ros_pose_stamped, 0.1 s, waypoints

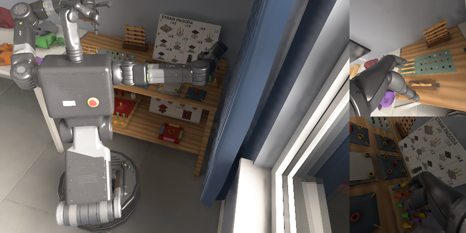R 336 -671 865, 0 1 -100, 94 34 0, 23, tips 15 20 125, 16 73 126, 6 43 74, -10 40 66, -21 39 60. L 500 -61 1050, 0 0 -100, -100 0 0, 96, tips 15 12 123, 21 -106 124, 4 -106 125, -13 -107 122, -28 -104 102. Base. Camera -952 -215 1757, 69 -17 -70, -17 -98 8
right_pose: {position: {x: 0.3361, y: -0.6714, z: 0.8645}, orientation: {x: -0.574, y: -0.819, z: -0.003, w: 0.001}}
right_gripper: {position: 0.0226}
right_thumb: {thumb_x: 0.0150, thumb_y: 0.0204, thumb_z: 0.1249}
right_index: {index_x: 0.0156, index_y: 0.0728, index_z: 0.1257}
right_middle: {middle_x: 0.0061, middle_y: 0.0432, middle_z: 0.0743}
right_ring: {ring_x: -0.0098, ring_y: 0.0400, ring_z: 0.0659}
right_little: {little_x: -0.0211, little_y: 0.0389, little_z: 0.0596}
left_pose: {position: {x: 0.5003, y: -0.0614, z: 1.0498}, orientation: {x: 0.707, y: -0.707, z: -0.001, w: 0.000}}
left_gripper: {position: 0.0960}
left_thumb: {thumb_x: 0.0151, thumb_y: 0.0120, thumb_z: 0.1231}
left_index: {index_x: 0.0211, index_y: -0.1057, index_z: 0.1242}
left_middle: {middle_x: 0.0040, middle_y: -0.1062, middle_z: 0.1253}
left_ring: {ring_x: -0.0125, ring_y: -0.1069, ring_z: 0.1216}
left_little: {little_x: -0.0281, little_y: -0.1044, little_z: 0.1022}
base: {forward: 0.0000, left: 0.0000, turn_left: 0.000}

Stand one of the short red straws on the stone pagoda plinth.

right_pose: {position: {x: 0.3364, y: -0.6712, z: 0.8591}, orientation: {x: -0.575, y: -0.818, z: 0.000, w: 0.000}}
right_gripper: {position: 0.0211}
right_thumb: {thumb_x: 0.0150, thumb_y: 0.0233, thumb_z: 0.1249}
right_index: {index_x: 0.0150, index_y: 0.0703, index_z: 0.1257}
right_middle: {middle_x: 0.0061, middle_y: 0.0431, middle_z: 0.0743}
right_ring: {ring_x: -0.0100, ring_y: 0.0401, ring_z: 0.0668}
right_little: {little_x: -0.0209, little_y: 0.0389, little_z: 0.0594}
left_pose: {position: {x: 0.5002, y: -0.0613, z: 1.0498}, orientation: {x: 0.707, y: -0.707, z: -0.001, w: 0.000}}
base: {forward: -0.0006, left: -0.0002, turn_left: 0.000}
